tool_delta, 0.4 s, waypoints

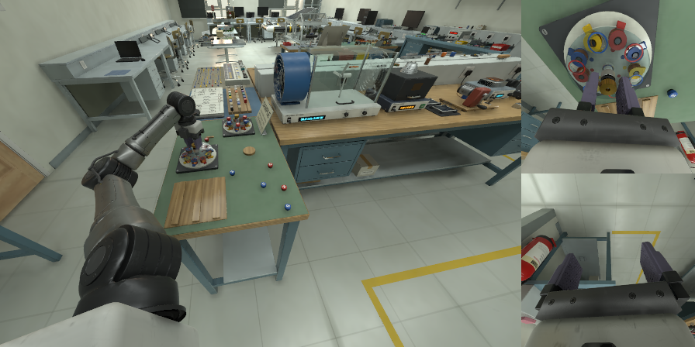R 373 275 -489, 0 100 0, -36 0 93, 94. L -284 433 620, 0 100 0, 96 0 -26, 30. Base. Head 69 45. Camera 511, 0 70 71, 100 0 0

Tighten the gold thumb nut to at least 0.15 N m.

R500500500 L500500500500500399500 B500500500
